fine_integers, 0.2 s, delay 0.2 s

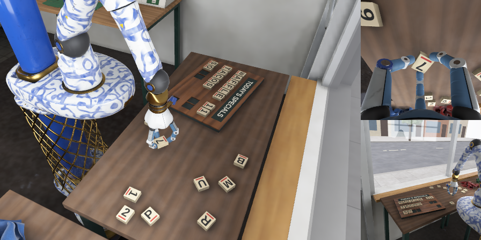R 418 -60 48, -1 0 -100, 83 -56 0, 39, tips 0 -23 145, 27 13 147, -26 12 146. Base. Camera 768 -626 777, -31 65 -69, 90 44 0
41798,-5975,4788,-27767,-14643,70,3889,0,-2307,14475,2741,1299,14655,-2630,1206,14648,0,0,0

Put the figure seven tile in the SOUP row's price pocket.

39385,1775,7794,-21981,-22361,645,2424,0,-2366,14511,1925,1138,14458,-1772,1034,14405,-4,4,1
